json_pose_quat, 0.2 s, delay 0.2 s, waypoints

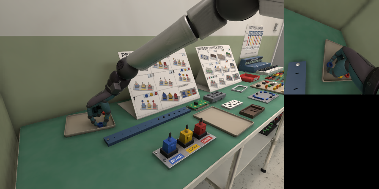R 672 -142 19, 0 0 -100, 84 55 0, 8, tips 15 29 124, 16 62 125, 6 44 72, -10 40 63, -21 39 57. Base. Camera 265 191 330, 50 -78 -36, -84 -54 0
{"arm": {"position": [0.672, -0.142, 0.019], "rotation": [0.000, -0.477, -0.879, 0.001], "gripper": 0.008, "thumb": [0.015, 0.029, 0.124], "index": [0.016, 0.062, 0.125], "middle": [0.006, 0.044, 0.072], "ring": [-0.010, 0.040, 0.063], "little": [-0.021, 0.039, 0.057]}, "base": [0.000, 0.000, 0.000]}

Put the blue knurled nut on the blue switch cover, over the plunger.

{"arm": {"position": [0.658, -0.139, 0.079], "gripper": 0.000, "thumb": [0.017, 0.041, 0.121], "index": [0.017, 0.050, 0.122], "middle": [0.006, 0.044, 0.067], "ring": [-0.010, 0.040, 0.060], "little": [-0.020, 0.039, 0.054]}}
